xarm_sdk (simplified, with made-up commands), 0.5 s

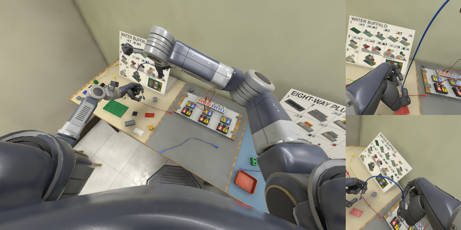R 527 98 346, 5 5 -100, 100 0 5, 1, tips 19 34 107, 21 54 108, 6 45 63, -10 43 56, -22 42 51. L 525 221 177, 0 -73 -68, -100 0 0, 12, tips 17 -27 106, 18 -66 108, 6 -43 74, -10 -39 64, -22 -39 59. Base. Camera 100 8 730, 49 5 -87, 9 -100 0
right.set_servo_cartesian([526.8, 97.7, 345.7, 177.4, -3.0, 90.0])
right.set_gripper_position(6)
right.move_thumb(18.8, 34.0, 106.6)
right.move_index(20.5, 54.0, 108.2)
right.move_middle(6.4, 45.3, 62.7)
right.move_ring(-10.5, 43.1, 55.8)
right.move_little(-22.1, 41.7, 50.8)
left.set_servo_cartesian([525.2, 221.0, 176.6, -179.9, -46.9, -90.1])
left.set_gripper_position(111)
left.move_thumb(17.4, -27.4, 106.0)
left.move_index(17.6, -66.5, 107.8)
left.move_middle(6.3, -43.3, 73.8)
left.move_ring(-9.8, -39.5, 64.0)
left.move_little(-21.5, -39.3, 58.6)
base.move(0.0, 0.0, 0.0)

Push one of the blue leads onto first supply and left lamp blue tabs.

right.set_servo_cartesian([526.8, 97.7, 345.8, 177.4, -3.0, 90.0])
right.set_gripper_position(4)
right.move_thumb(19.6, 40.9, 102.9)
right.move_index(20.3, 46.5, 102.7)
right.move_middle(6.4, 45.4, 62.6)
right.move_ring(-10.7, 43.4, 55.6)
right.move_little(-21.5, 41.2, 51.2)
left.set_servo_cartesian([525.0, 275.6, 175.6, -180.4, -37.1, -89.7])
left.set_gripper_position(115)
left.move_thumb(17.4, -27.1, 106.2)
left.move_index(17.6, -66.3, 107.7)
left.move_middle(6.3, -43.3, 74.0)
left.move_ring(-9.8, -40.4, 66.0)
left.move_little(-21.5, -39.4, 59.3)
